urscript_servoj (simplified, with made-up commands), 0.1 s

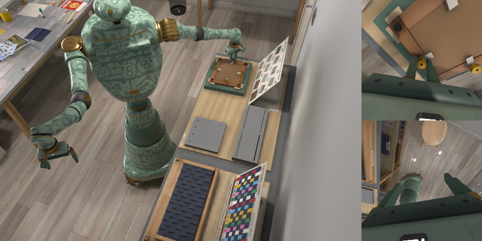R joints 75 -3 37 55 68 160 78, 576 -360 402, -1 1 -100, 0 -100 -1, 110. L joints -42 34 78 41 79 -87 -59, -174 710 85, 1 0 -100, 19 -98 0, 23. Torso joints 490. Base. Camera 1354 41 1510, -61 10 -79, 24 97 -6
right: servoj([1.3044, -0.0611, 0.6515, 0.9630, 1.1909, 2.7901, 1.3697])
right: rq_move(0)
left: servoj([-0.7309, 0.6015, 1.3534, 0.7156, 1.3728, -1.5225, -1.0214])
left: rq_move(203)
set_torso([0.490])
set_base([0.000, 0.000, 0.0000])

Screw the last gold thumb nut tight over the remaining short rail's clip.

right: servoj([1.3043, -0.0644, 0.6560, 0.9688, 1.1827, 2.7920, 1.3635])
left: servoj([-0.7489, 0.6033, 1.3239, 0.7140, 1.3968, -1.5112, -1.5400])
left: rq_move(221)
set_base([0.000, 0.000, 0.0003])
